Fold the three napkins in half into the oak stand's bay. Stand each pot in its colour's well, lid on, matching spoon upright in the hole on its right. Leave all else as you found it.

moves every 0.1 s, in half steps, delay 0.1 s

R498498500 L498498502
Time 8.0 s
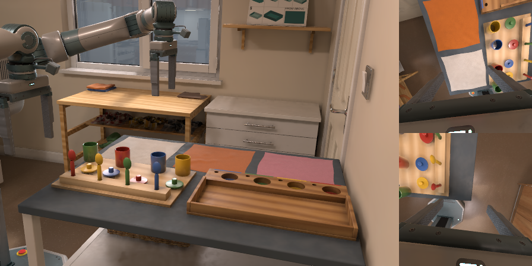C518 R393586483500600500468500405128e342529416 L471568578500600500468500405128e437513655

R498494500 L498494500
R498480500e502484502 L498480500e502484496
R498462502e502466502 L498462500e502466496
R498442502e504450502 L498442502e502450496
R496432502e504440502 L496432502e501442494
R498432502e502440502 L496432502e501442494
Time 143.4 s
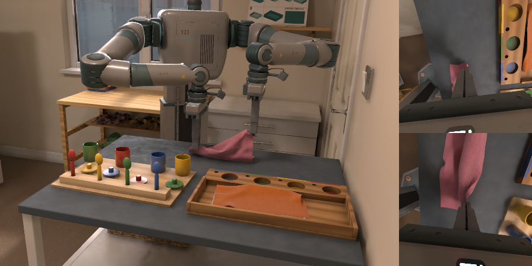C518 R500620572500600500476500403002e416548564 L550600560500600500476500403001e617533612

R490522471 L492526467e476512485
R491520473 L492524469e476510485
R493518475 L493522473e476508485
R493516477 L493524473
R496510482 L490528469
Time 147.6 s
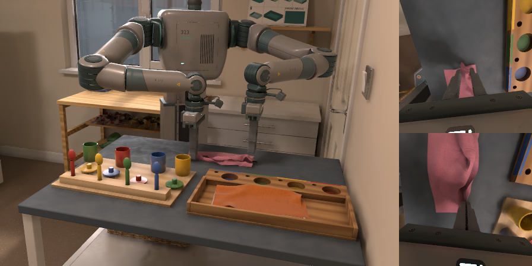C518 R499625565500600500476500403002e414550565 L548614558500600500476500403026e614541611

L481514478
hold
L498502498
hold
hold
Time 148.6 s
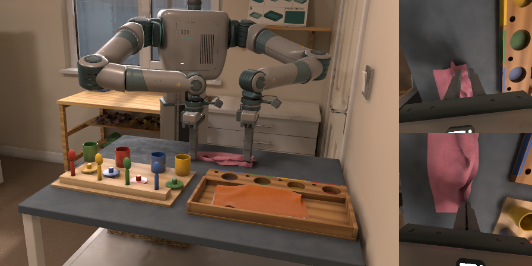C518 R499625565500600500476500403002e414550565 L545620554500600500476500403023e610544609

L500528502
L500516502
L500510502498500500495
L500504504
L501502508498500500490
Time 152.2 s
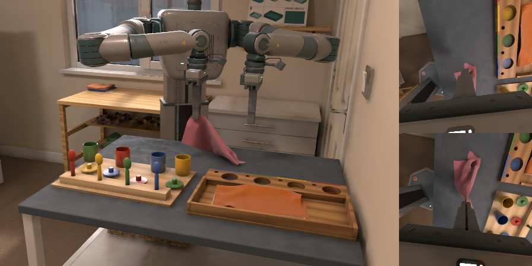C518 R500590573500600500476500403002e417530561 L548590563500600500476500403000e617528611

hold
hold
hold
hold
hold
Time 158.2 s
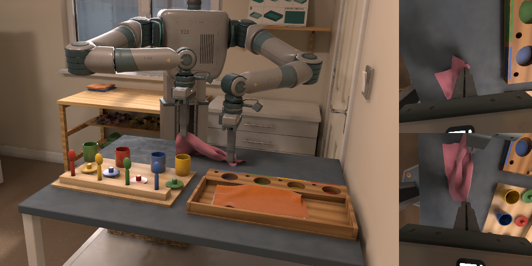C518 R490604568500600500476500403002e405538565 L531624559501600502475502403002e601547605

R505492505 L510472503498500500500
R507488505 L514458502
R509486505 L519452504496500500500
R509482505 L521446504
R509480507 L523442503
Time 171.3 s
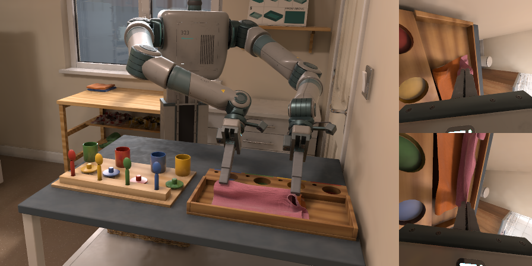C518 R521614489482568429483427434002e456540562 L568614477482568429483427434002e602555608

R506514532506500499500 L506514534506500499500e516498512
R506512532506500499500 L506510532506500499500
R506512530506500499500 L504508532506500497500
R506510530506500499500 L506508532506500497500
R505506528506500499500 L504506530506500497500
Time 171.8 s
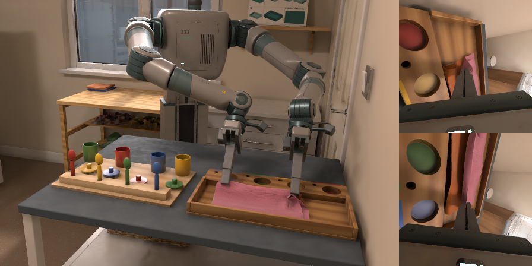C518 R522616494483571431483429432002e456541562 L569617483483571431483429431002e606555610

R505504526 L503504528506500499500
R502502520504500498500 L502502520
R501500512
hold
R498498502500500500500
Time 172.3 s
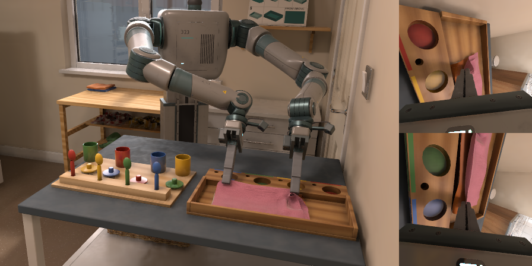C518 R524618498484573434482432429002e456541562 L570618487483573434482432429002e609555612

hold
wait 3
L498496500
hold
hold
hold
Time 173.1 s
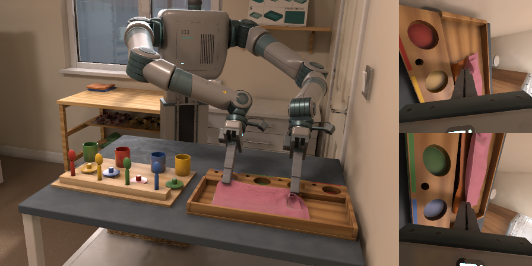C518 R524618498484573434482432429002e456542562 L570618487483573434482432429002e609555612

hold
R499496506 L499498506
R499496508500500500514 L499498510500500500514
L499496508
R498494502 L498494504
hold
R498494500 L498494502
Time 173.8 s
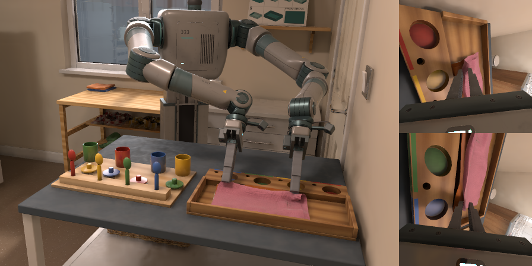C518 R524618499484573434482432429016e456541562 L570618487483573434483432429016e609555612

R499492506 L499490506
R501486512 L501484512
R502478520 L502478520
R505472524e504482498 L505472526
R506468530 L506468530
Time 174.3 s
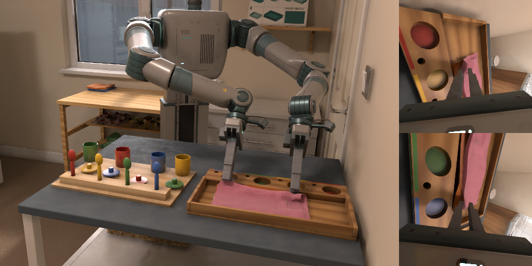C518 R524615501484573434482432429016e455540562 L571616489483573434482432429016e612554614

R506466532 L506466532
R503474524 L503474526
hold
L499492508
hold
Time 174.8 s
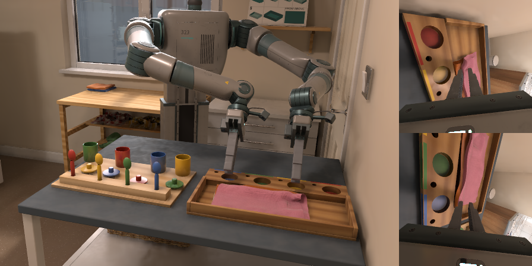C518 R525611505484573433482431429016e455537561 L572611493483573434483432429016e616553616

R498498502
hold
L498496500
L497490490
L497486476502500498500
R498498502 L497482462504500498500
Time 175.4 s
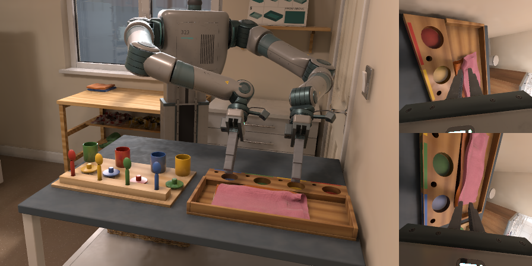C518 R525611505484573434482432429016e455537561 L572611493483573434482432429016e616553616

L497482454506500497500
L496486446508500497500
L495494440508500497500
L493500438
L493506440506500499500
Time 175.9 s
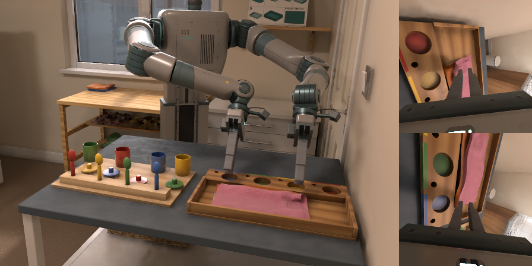C518 R525611505484573434482432429016e455537561 L572609484484576437481435426016e606549608

L490518453
L492526465
L493536479
L497542490500498498500
L498536504
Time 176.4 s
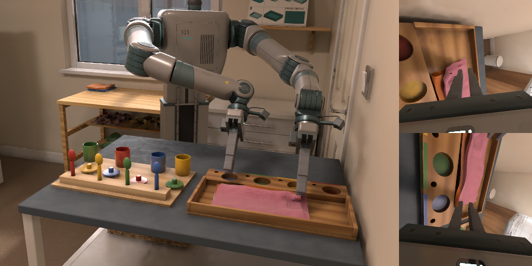C518 R525611505484573434482432429016e455537561 L571612473484578439481437425016e589548600

L502524518
L506512530e534510518
L511504539
L511500543
L511498543
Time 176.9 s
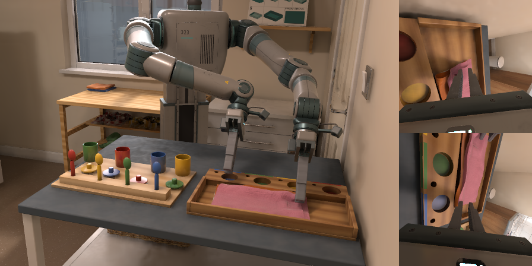C518 R525611505484573434482432429016e455537561 L571618476485578439481437425016e591551601

L509498541
L508498537
L505498528
L504496520
L501488512
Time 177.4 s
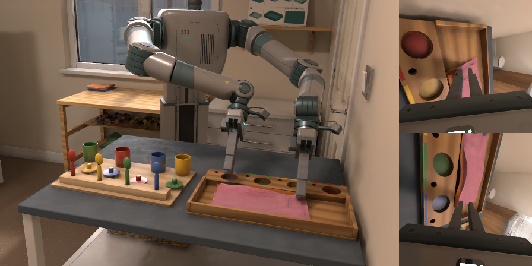C518 R525611505484573434482432429016e455537561 L574618483485578439481437425016e603552607

L499476512
L499456522
L498440532
L502448532
L501466522
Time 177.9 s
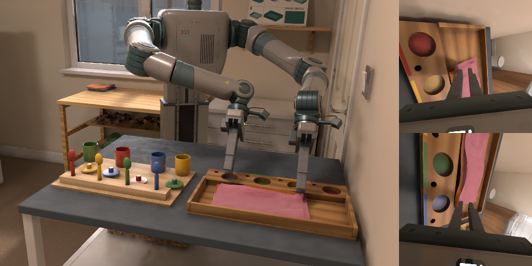C518 R525611505484573434482432429016e455537561 L574612486485578439481437425016e609549610

hold
hold
hold
hold
R488486522504500498500 L494490515504498500540e500486498
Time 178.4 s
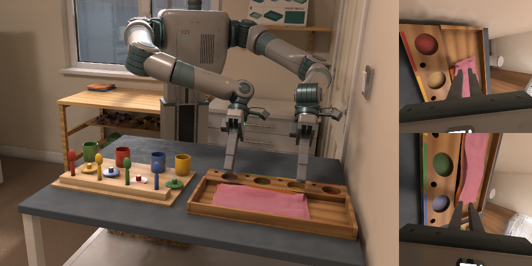C518 R525611505484573434482432429016e455537561 L574609488485578439481437425016e610549610

R477474541510500497500 L491482527508496499540
R465462561514500496500 L489476540512492499540
R458456571516500496500 L486472548514490500518
R453454576518500496500 L484472552516488500500
R449452581520500496500 L483472556518488500500
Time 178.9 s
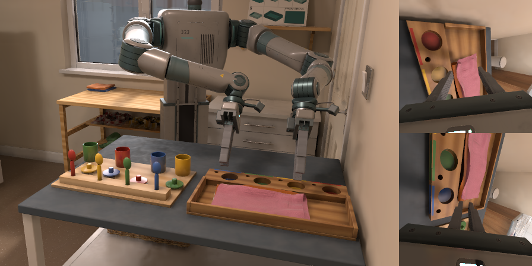C518 R520606514485577438481437425016e446533560 L573606493487581443484442420074e613544611

R443454583522500495500e431470494 L483472558520488500500
R440454588522500495500e429468496 L481470563522488499500
R436454590524502495500 L480470565522488499500
R432454593524502495500 L478472569522488499500
R429456593526502495500 L478472569522486499500
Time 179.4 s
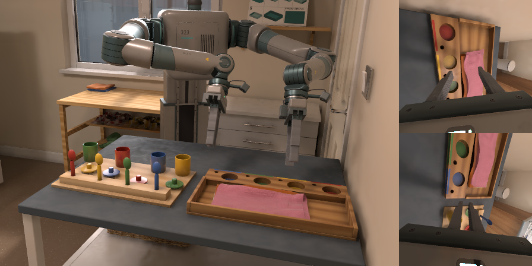C518 R510597530489586450479448417016e432527559 L569601505492588453491453412074e615539612

R425458594526500495500 L476474571524486499500e497474494
R420462592526500495500 L476476571524486499500e495474493
R416464593526500495500 L475478574524486499500e495472493
R414468591526500495500 L475478574524486499500
R412470591526500495500 L473480576524486499500
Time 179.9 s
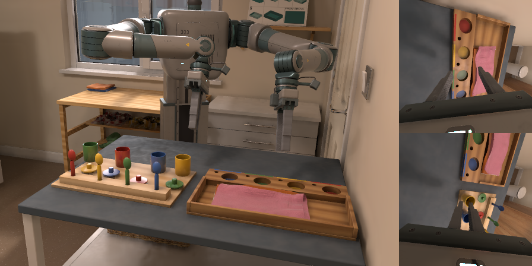C518 R497590545492592462478462410016e418524561 L565597516496594465499465406074e616535611

R410474587526500495500 L473482576524486499500
R409476585526502495500 L473482574522486499500
R409480581526502495500 L474486572522486499500
R409482579524502495500e400490540 L474488572522486499500
R410486575524500495500 L474490570522486499500
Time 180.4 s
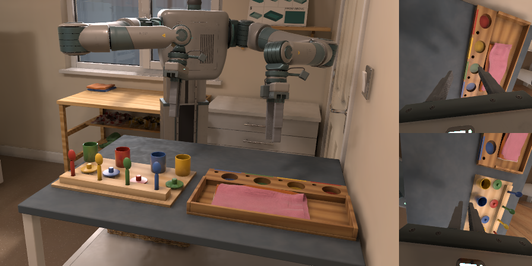C518 R478585563496598479476479405016e395522568 L560593532499598481509481402074e615532610

R412488571522500495500 L474490568520488500500
R415490567522500495500 L475490563520488500500
R419492562520500496500 L477492561518490500500e491494493
R422494558520500498500 L479494557518490500500e491492493
R430496551516500498500 L480496553514490500500
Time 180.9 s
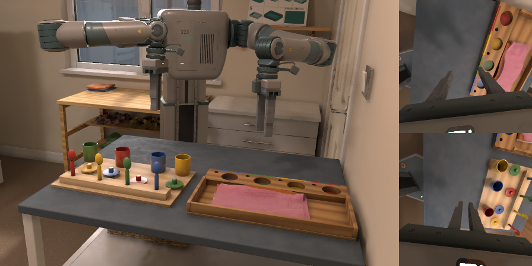C518 R461583576499600493476493403016e375522579 L555592544500600494517494402074e614531609

R450498536512500499500 L486496538510494501500
R472498521
hold
hold
hold
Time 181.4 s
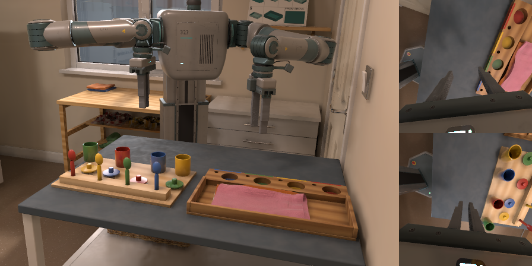C518 R453583581501600499476500403016e368522584 L552592549500600499520499402074e614530609

hold
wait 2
R502498504
R504498503 L504500503
hold
hold
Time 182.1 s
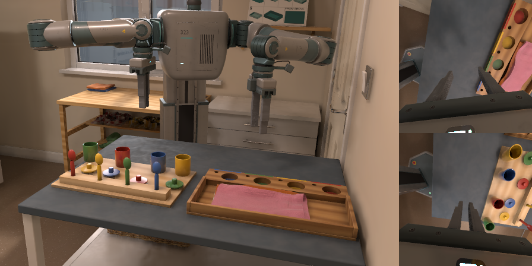C518 R453583581500600500476500403016e369522584 L552592549500600499520499402074e614530609

hold
L500498502
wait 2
B500500498
B500499490
B500498479
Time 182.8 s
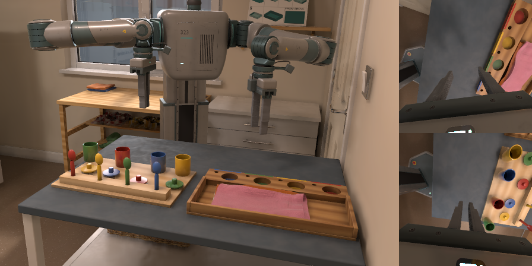C518 R453583581500600500475500403016e367522585 L552592549500600499520500402074e613530608

B499497467
B499496457
B499495447
B499495439
B499494432
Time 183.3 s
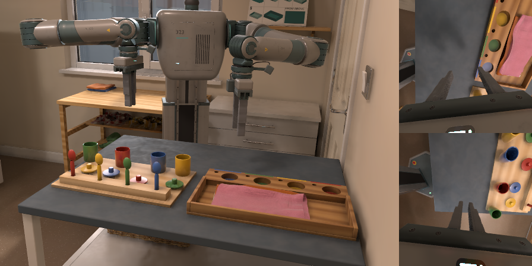C518 R434583588500600500461500408016e348522607 L527592542500600499505500400074e594530589

B499494426
B498493421
B498493418
B498493418
B498493418
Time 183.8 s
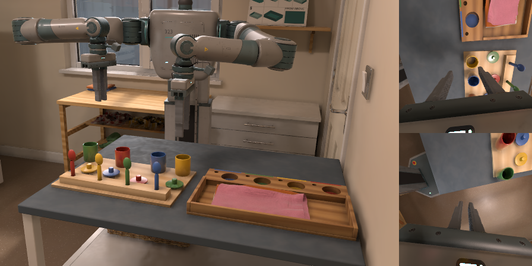C518 R402583608500600500437500422016e325522651 L479592538500600500477500403074e555530564

B498493420
B499493424
B499494431
B499494437
B499495445
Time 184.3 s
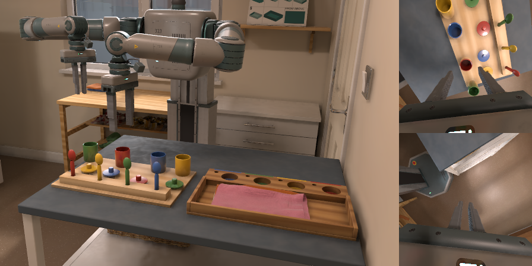C518 R377583635500600499419500442016e314522696 L432592547500600500452500412074e514530552

B499496454
B499497465
B500498476
B500499488
hold
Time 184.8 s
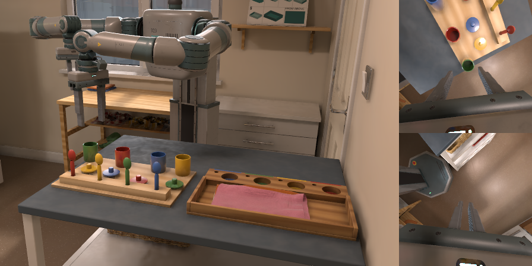C518 R368583651500600499412500453016e314522715 L411592556500600499441500419074e497530550

hold
hold
hold
hold
hold
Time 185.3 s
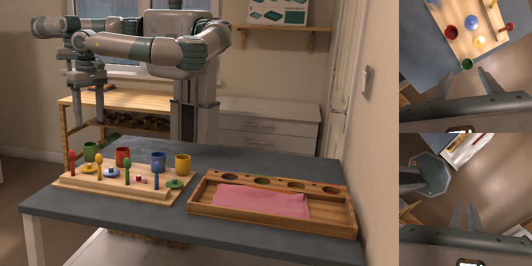C518 R368583651500600499411500454016e314522716 L411592556500600500440499420074e496530550

hold
L504500500
L502512498
L501526494
L501544490500498500500
L500556486
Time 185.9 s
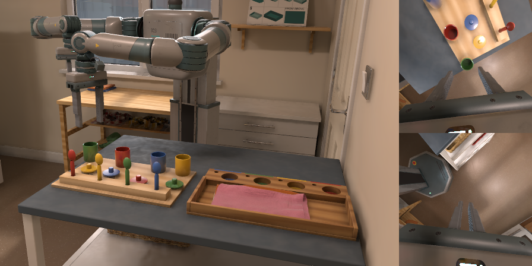C518 R368583651500600499411500454016e314522716 L410594556500600500440500420074e496532551

L501572490
L501580494500498500500
L502582498
L502578500
L502566502
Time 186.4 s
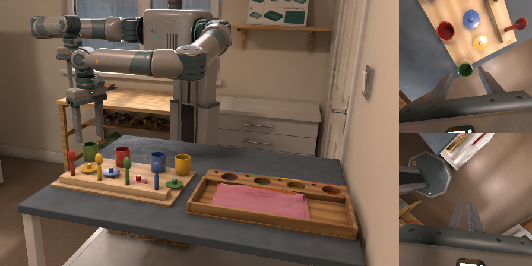C518 R368583651500600499411500454016e314522716 L410607554500600500441500419074e495539552

L504552502e497526506
L504532502e498516504
Le498506502
hold
hold
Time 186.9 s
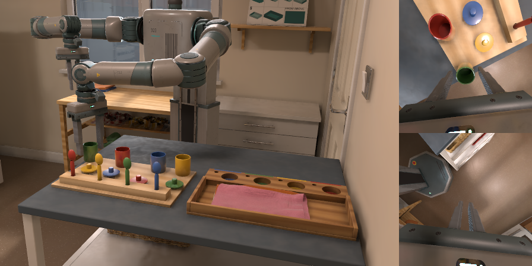C518 R368583651500600499411500454016e314522716 L410617554500600500442500419074e496544553

hold
L502498500500500500496
hold
hold
L502498502500500500496
hold
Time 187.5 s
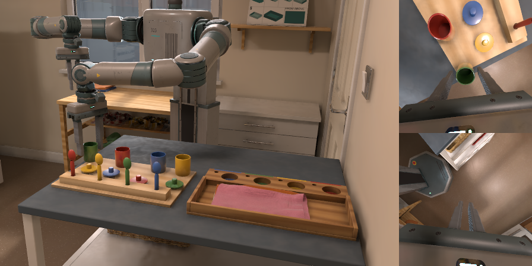C518 R368583651500600499411500454016e314522716 L410617554500600500442500419066e495544553

L502498502500500500496
hold
L502498502500500502496
hold
L502498500500500500496
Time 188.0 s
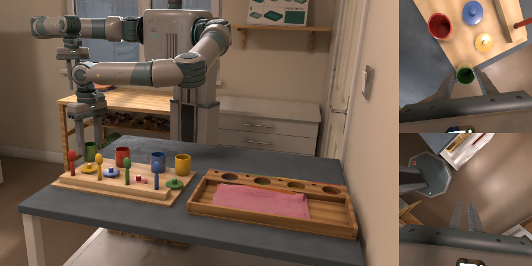C518 R368583651500600499411500454016e314522716 L410617554500600500442500419058e496544553

hold
L502498500500500500496
hold
L502498502500500500496
hold
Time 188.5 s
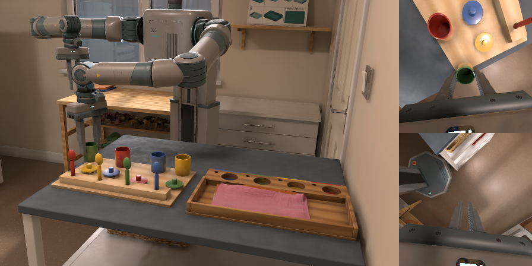C518 R368583651500600499411500454016e314522716 L410617554500600500442500419050e495544553

hold
hold
hold
L504474500
L506448499
L512426499
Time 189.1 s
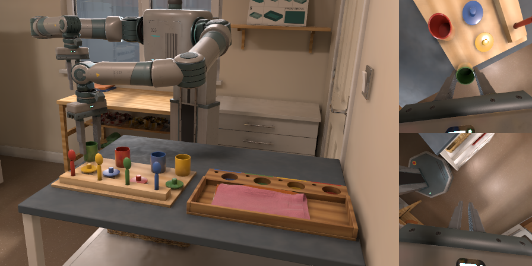C518 R368583651500600499411500454016e314522716 L410615554500600500441500419049e495543552

L520418498
L540420495500498500500e535458486
L559422491500496500500e550454482
L579436485500494500500
L590450481502492500500
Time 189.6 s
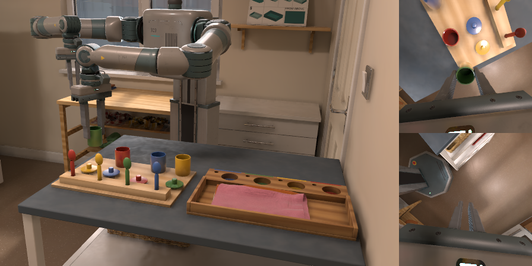C518 R368583652500600499411500454016e314522716 L418600553500600499443499418049e503535549

L598468478502492500500
L602480476502492500500
L606488475500492500500
L612492473500492500500
L617492472500490500500
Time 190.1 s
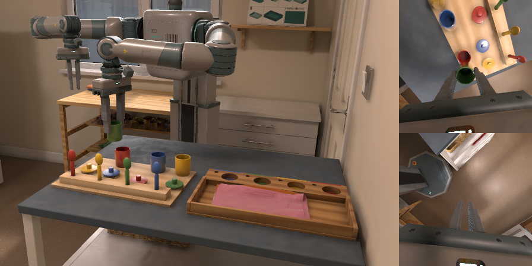C518 R368583651500600499411500454016e314522716 L437596548499600500447500415049e522533548

L623494469500490500500e614492509
L627494469500490500500e618488514
L631496466500490498500
L633496466502490498500
L633496466502490498500
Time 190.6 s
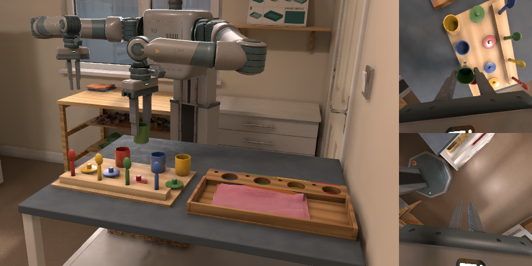C518 R368583651500600499411500454016e314522716 L461595541499600500453500412049e546531550

L633496464500490500500
L633498464500488500500
L633498464500488500500
L631498464500488498500
L629498465500488498500
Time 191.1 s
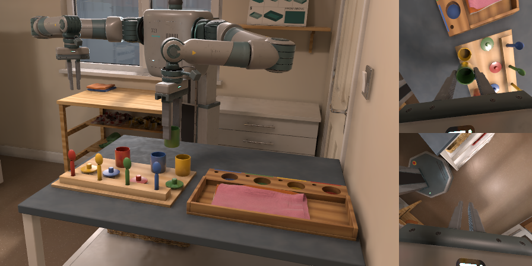C518 R368583651500600499411500454016e314522716 L484595535499600500459500409049e564530557

L627502465500488498500e584484546
L624502463500488500500
L622504461500488500500
L620506461500488500500
L616508462498488498500
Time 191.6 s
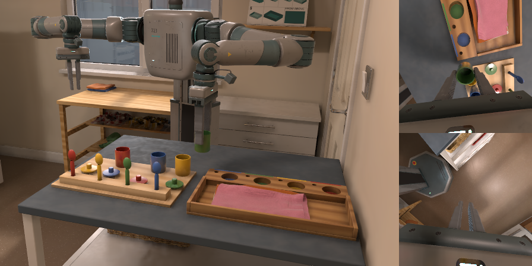C518 R368583651500600499411500454016e314522716 L511596526499600501467501405049e585528568

L614508462498490498500
L611508465498490498500
L607510467500492500500
L603512468500492500500
L601514468
